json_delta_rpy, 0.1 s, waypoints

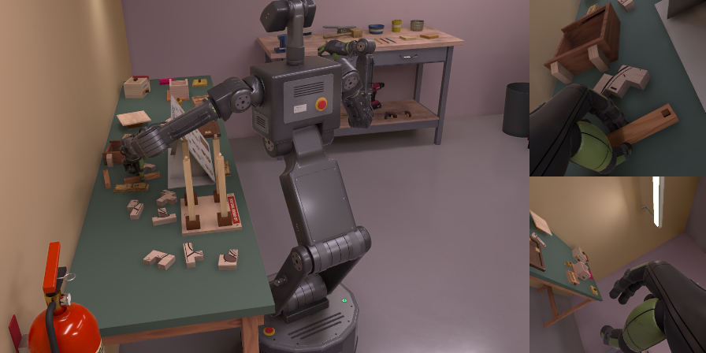R 408 -390 388, 68 -1 -73, 62 55 57, 36, tips 15 21 124, 24 72 125, 7 73 125, -10 40 66, -21 39 59. L 465 483 16, 0 -12 -99, -100 3 0, 16, tips 15 -30 124, 24 -60 126, 6 -61 125, -10 -40 62, -21 -40 56. Base. Camera -1480 908 952, 80 -41 -44, -47 -88 -3

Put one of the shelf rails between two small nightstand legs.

{"right": {"position": {"x": 0.3, "y": -0.5, "z": -0.3}, "rotation": {"roll": 0.0, "pitch": 0.1, "yaw": -0.2}, "thumb": {"thumb_x": 0.1, "thumb_y": -0.8, "thumb_z": 0.0}, "index": {"index_x": -0.1, "index_y": -0.6, "index_z": 0.0}, "middle": {"middle_x": 0.0, "middle_y": 0.1, "middle_z": 0.0}, "ring": {"ring_x": -0.1, "ring_y": 0.0, "ring_z": -0.8}, "little": {"little_x": 0.2, "little_y": 0.0, "little_z": 0.1}}, "left": {"position": {"x": -0.1, "y": -0.3, "z": 0.7}, "rotation": {"roll": 0.1, "pitch": -0.1, "yaw": 0.5}, "grip": 0.02, "thumb": {"thumb_x": 1.2, "thumb_y": -11.2, "thumb_z": -3.6}, "index": {"index_x": -1.1, "index_y": 6.9, "index_z": -2.0}, "middle": {"middle_x": -0.2, "middle_y": 5.8, "middle_z": -2.0}, "ring": {"ring_x": 0.0, "ring_y": 0.0, "ring_z": -3.0}, "little": {"little_x": 0.0, "little_y": 0.0, "little_z": -2.0}}, "base": {"forward": -0.1, "left": -0.1, "turn_left": 0.0}}
